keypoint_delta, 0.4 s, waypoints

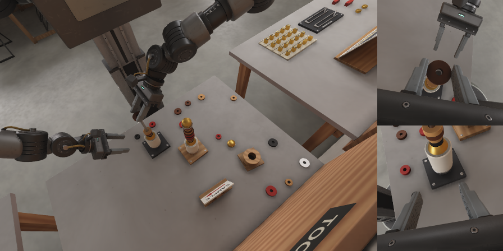R -340 638 317, 64 71 31, 45 0 -89, 59. L -237 495 358, -57 71 -41, -58 0 81, 37. Base. Camera 756, -9 85 52, 99 11 0

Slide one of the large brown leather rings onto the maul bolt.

R500500500 L500543500506500493495500508 B500500500
